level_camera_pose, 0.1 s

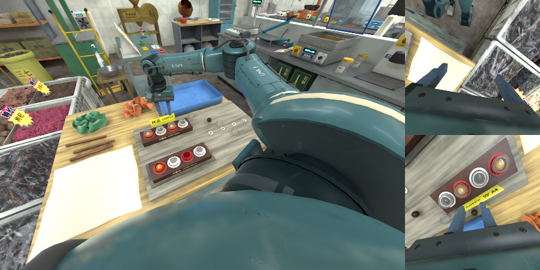R -176 392 508, 1 100 -1, -99 1 -12, 34. L -392 260 -50, 0 100 0, -68 0 -73, 110. Base. Head -47 47. Camera 505, 0 73 68, 100 0 0
R456598377501600499401501488034 L402565237500600500432500427110 B500500500 E500500

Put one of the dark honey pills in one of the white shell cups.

R455601389501600500402501481034
